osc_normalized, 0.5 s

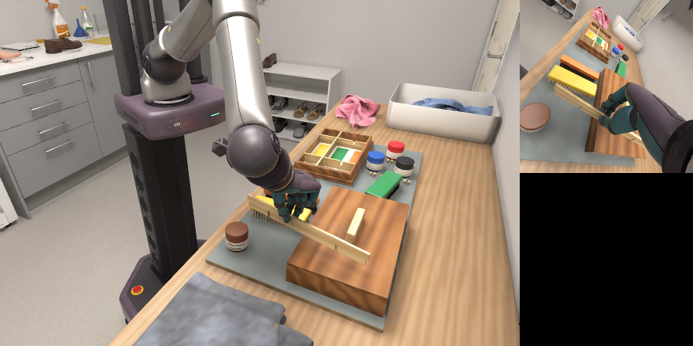R 571 -8 931, -1 7 -100, -19 98 7, 0, tips 15 38 124, 23 53 125, 6 53 125, -10 43 56, -22 41 51. Base. Camera 963 -409 1359, -66 55 -51, 64 77 0

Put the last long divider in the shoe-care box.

[-0.288, 0.666, -0.002, -0.005, -0.002, -0.459, 1.00, 0.000, 0.000, 0.000, 0.000, 0.000, 0.000, 0.000, 0.000, 0.000, 0.000, 0.000, 0.000, 0.000, 0.000, 0.000, 0.000, 0.000, 0.000]
